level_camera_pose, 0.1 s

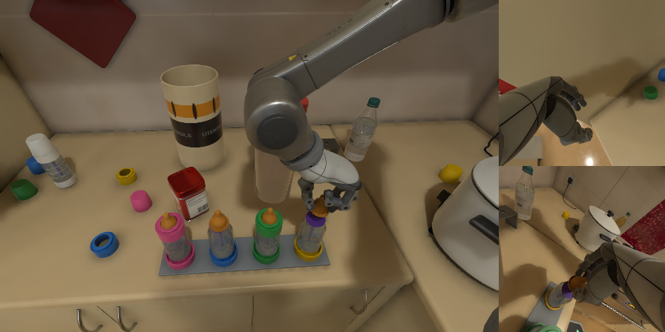R 140 366 298, 0 100 1, 100 0 5, 23, tips 15 30 135, 26 70 135, 7 69 135, -11 44 69. L -588 264 246, 0 100 0, 100 0 -4, 46, tips 13 -19 134, 26 -81 135, 7 -81 135, -11 -44 71. Base. Head -13 42. Camera 546, 0 67 74, 100 0 0
R535592324500600501600500505023t500500500i500500500m500500500r500500500 L353566312500600500600500496046t500500500i500500500m500500500r500500500 B500500500 E500500

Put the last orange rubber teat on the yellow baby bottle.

R535593324500600500600500505008t500506499i499498500m500499500r500500499 L353566311500600500600500496046m500500499r500500499 E501500
